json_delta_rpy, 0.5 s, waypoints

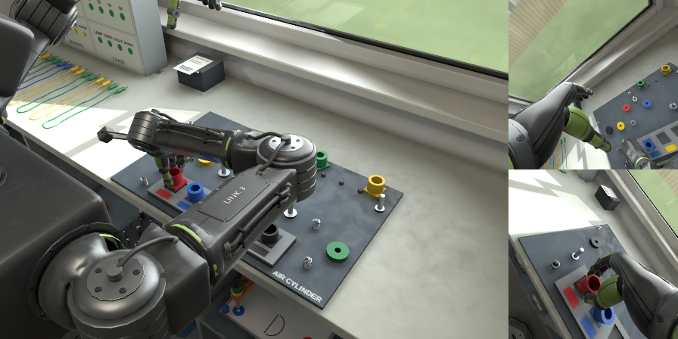R 408 136 57, 0 -2 -100, 88 48 -1, 31, tips 16 22 124, 24 68 125, 6 69 125, -10 42 56, -22 41 51. L 490 86 425, 0 0 -100, -100 0 0, 96, tips 15 12 123, 21 -106 124, 4 -106 125, -13 -107 122, -28 -104 102. Base. Camera -62 -485 709, 59 48 -65, 61 -79 -2

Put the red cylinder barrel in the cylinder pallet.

{"right": {"position": {"x": -2.1, "y": 2.0, "z": -4.7}, "rotation": {"roll": 2.0, "pitch": -0.9, "yaw": 0.5}, "grip": 0.17, "thumb": {"thumb_x": 0.0, "thumb_y": 11.7, "thumb_z": -2.7}, "index": {"index_x": -0.9, "index_y": -7.0, "index_z": -1.1}, "middle": {"middle_x": -0.1, "middle_y": -4.6, "middle_z": -1.1}, "ring": {"ring_x": -0.2, "ring_y": 0.2, "ring_z": -0.2}, "little": {"little_x": 0.4, "little_y": 0.0, "little_z": -0.1}}, "left": {"position": {"x": 0.1, "y": -0.1, "z": -0.1}}, "base": {"forward": 0.1, "left": -0.1, "turn_left": 0.0}}
